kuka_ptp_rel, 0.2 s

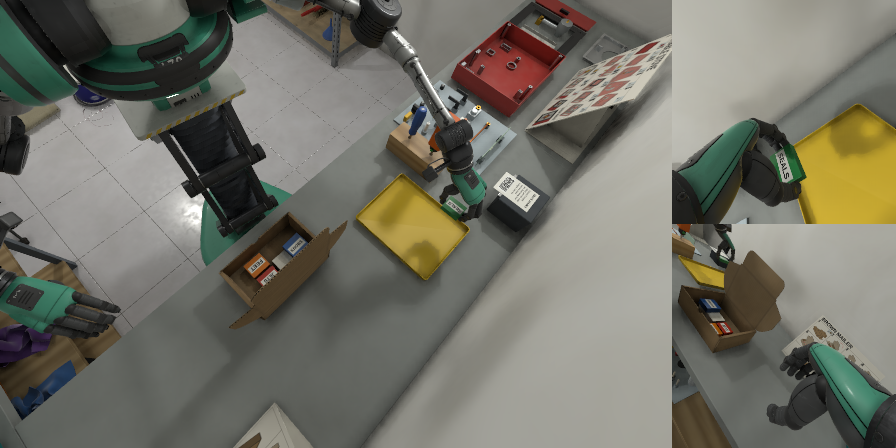R joints -23 32 38 122 80 -74 -43, 358 -365 1023, 21 16 -96, 79 56 27, 53, tips 15 13 124, 21 81 125, 4 81 125, -12 81 122, -27 83 110. L joints 51 56 -59 68 56 -42 26, 600 437 929, 3 0 -100, -98 -17 -3, 50, tips 15 -12 124, 24 -76 125, 7 -76 125, -10 -42 56, -22 -42 51. Torso joints 378. Base. Camera 674 -67 1673, -28 27 -92, 59 81 6

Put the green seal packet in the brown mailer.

R: PTP_REL {A1 0.10, A2 0.08, A3 -0.11, A4 -0.12, A5 -0.03, A6 0.03, A7 0.03}
R: GRIP(53.1)
L: PTP_REL {A1 -3.41, A2 5.44, A3 0.33, A4 13.35, A5 -5.74, A6 -3.07, A7 10.76}
L: GRIP(35.1)
